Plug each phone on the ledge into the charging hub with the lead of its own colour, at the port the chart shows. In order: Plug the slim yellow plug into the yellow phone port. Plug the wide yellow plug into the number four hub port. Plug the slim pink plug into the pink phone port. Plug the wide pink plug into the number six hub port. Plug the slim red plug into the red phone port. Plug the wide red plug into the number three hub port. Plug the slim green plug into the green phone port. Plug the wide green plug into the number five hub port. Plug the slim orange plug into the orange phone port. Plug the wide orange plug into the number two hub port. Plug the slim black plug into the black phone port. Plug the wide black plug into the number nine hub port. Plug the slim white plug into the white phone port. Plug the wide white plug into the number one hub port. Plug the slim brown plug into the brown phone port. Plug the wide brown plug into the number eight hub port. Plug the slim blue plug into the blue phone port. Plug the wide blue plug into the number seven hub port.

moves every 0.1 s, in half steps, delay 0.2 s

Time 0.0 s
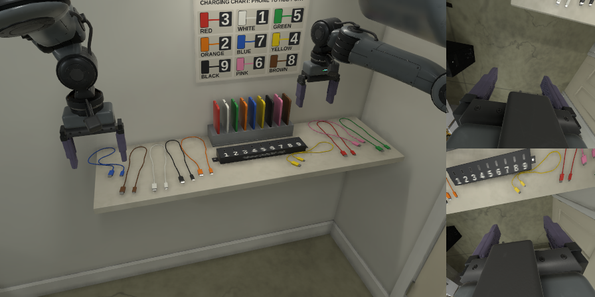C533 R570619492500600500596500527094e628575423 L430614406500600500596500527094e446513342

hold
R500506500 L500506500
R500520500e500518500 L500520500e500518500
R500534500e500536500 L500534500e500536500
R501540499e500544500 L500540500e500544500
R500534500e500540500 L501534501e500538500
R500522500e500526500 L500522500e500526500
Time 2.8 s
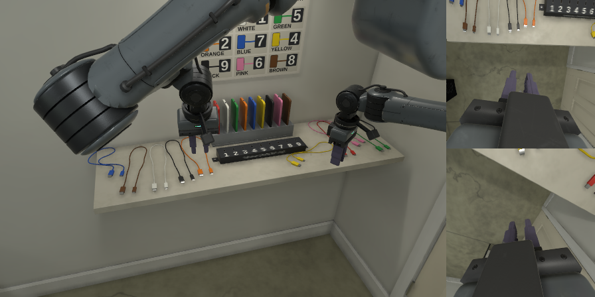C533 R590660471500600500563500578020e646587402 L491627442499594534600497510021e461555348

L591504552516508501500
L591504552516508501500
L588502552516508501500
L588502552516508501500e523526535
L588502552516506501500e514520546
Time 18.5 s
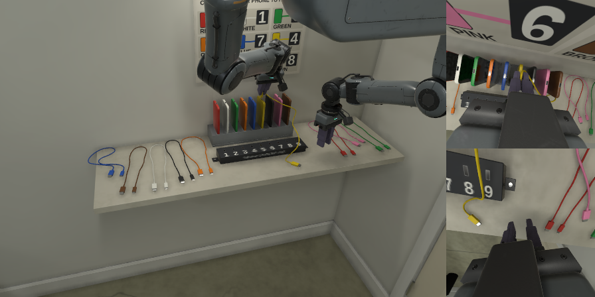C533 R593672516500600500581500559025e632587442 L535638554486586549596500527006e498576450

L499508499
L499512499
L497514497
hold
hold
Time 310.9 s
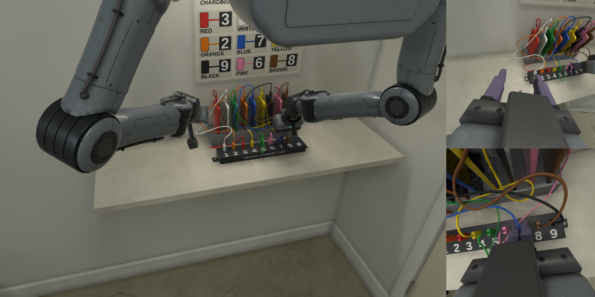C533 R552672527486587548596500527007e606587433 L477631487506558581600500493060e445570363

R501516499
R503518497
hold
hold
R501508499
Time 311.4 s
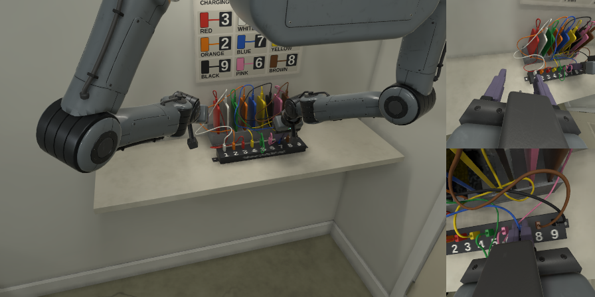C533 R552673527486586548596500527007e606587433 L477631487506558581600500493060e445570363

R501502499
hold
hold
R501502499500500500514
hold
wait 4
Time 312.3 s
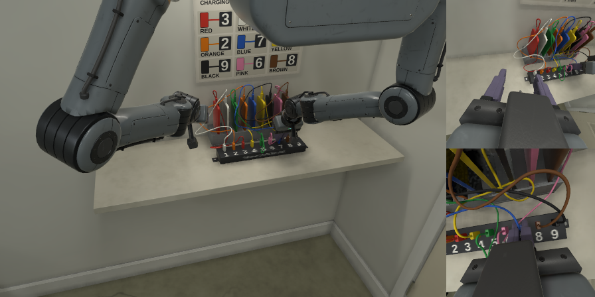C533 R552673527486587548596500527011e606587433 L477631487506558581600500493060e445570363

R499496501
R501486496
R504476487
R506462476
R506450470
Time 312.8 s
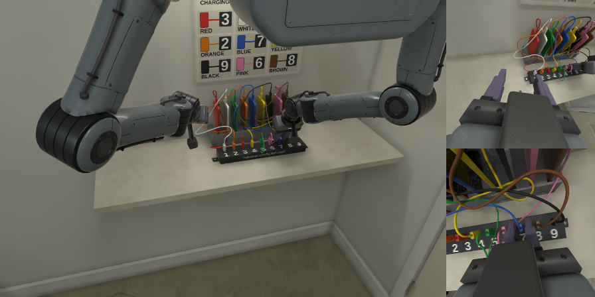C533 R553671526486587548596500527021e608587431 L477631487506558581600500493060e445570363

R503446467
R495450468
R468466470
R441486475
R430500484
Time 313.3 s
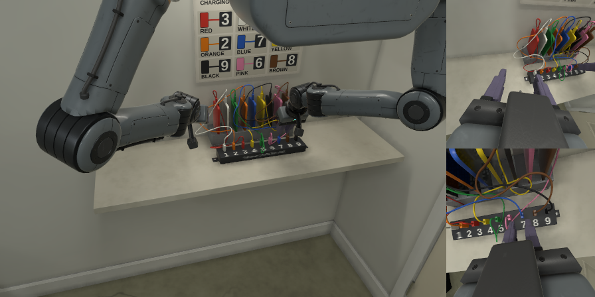C533 R551658517486587548596500527021e613586423 L477631487506558581600500493060e445570363

R436512490
R456528503
R475540518
R488544524
R492542523
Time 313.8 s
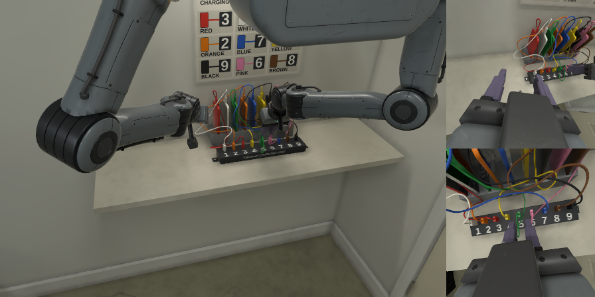C533 R537662516487587548596500527021e602587429 L477631487506558581600500493060e445570363

R495534517
R496526516
R498522511
R497516509
R499510504
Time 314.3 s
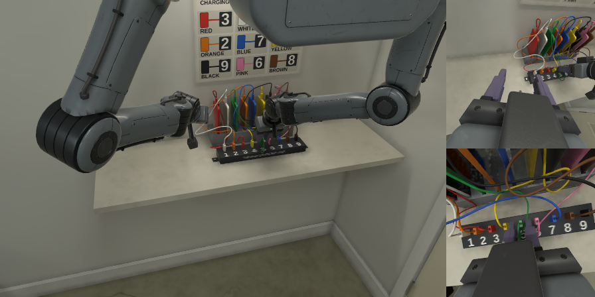C533 R535671521487587548596500527021e597588434 L477631487506558581600500493060e445570363

hold
hold
R501500501500500500479
hold
R500500500
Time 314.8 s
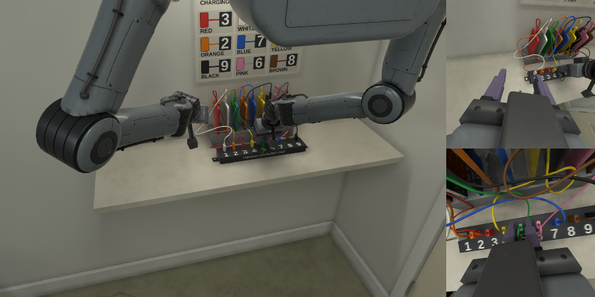C533 R535673522487587548596500527021e596588435 L477631487506558581600500493060e445570363

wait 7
R501502499
R501504499
R503506497
R503508497
R504512496
hold
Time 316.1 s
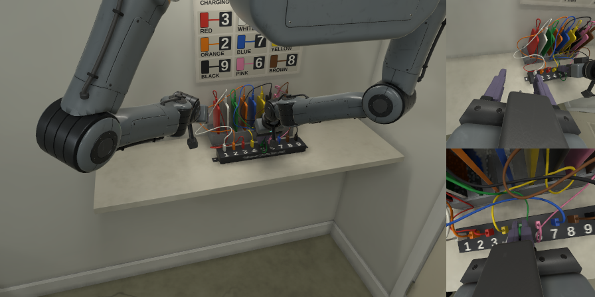C533 R535673522486586549596500527007e596588435 L477631487506558581600500493060e445570363

R503512494
hold
R503508497
R501504499
hold
R501502499
hold
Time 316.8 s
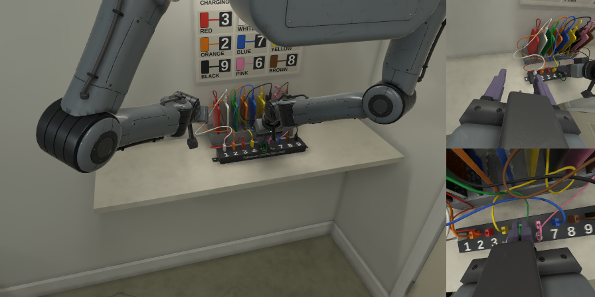C533 R535673522486586549596500527007e596588435 L477631487506558581600500493060e445570363

hold
hold
R501502499499500499515
R501502499499500499514
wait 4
R500496500
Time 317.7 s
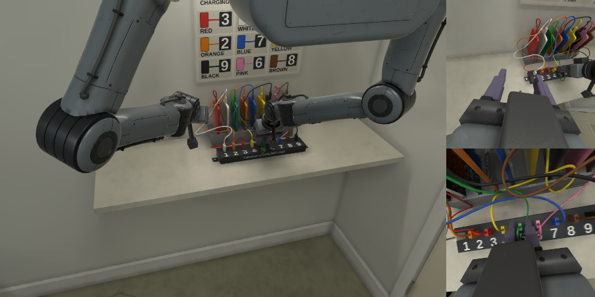C533 R535674522487587548596500527021e596588435 L477631487506558581600500493060e445570363

R501486493e514500494
R504470484e524500486
R506450476501496501500
R509434470503492503500
R510418471506486503500
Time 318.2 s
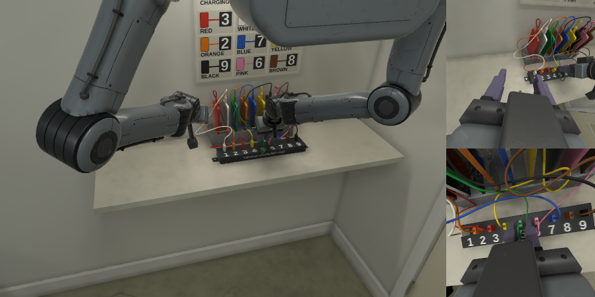C533 R536665518485586548596500529021e601588431 L477631487506558581600500493060e445570363

R509406473510482504500
R509404473514478505500
R512408473516478506539
R513424477520478511500
R515444481526480513500
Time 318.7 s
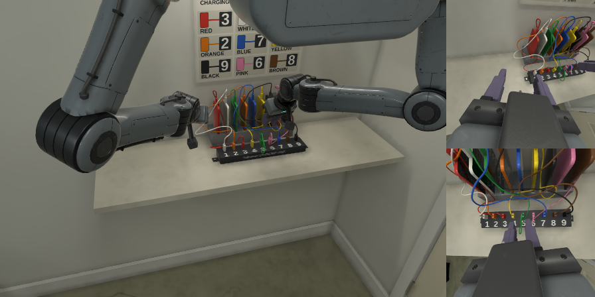C533 R539642511474581553590500544021e619584422 L477631487506558581600500493060e445570363

R516462485529484516500
R514472488528486517500
R511482491522488515500
R507488495513492509500
R503494497506496505500
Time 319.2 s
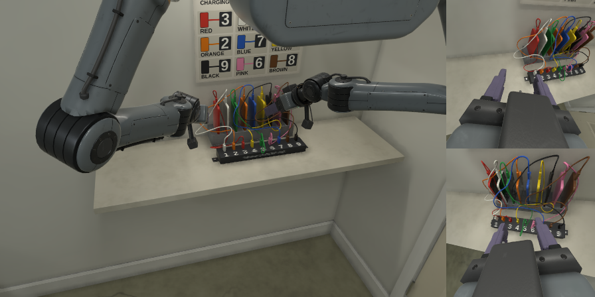C533 R543631506454561565582500558060e635577416 L477631487506558581600500493060e445570363

hold
hold
hold
hold
hold
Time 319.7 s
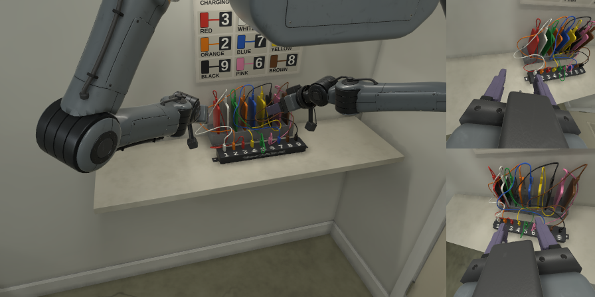C533 R543631506453559565581501558060e637576416 L477631487506558581600500493060e445570363

hold
hold
hold
hold
hold
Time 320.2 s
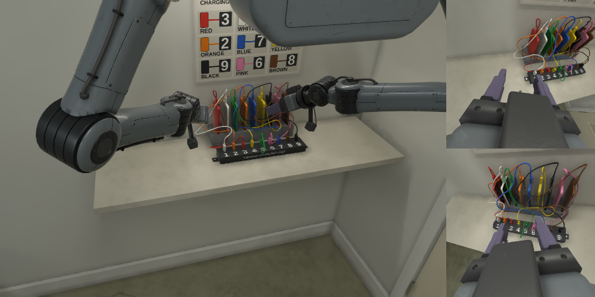C533 R543631506453559565581501558060e637576416 L477631487506558581600500493060e445570363

done
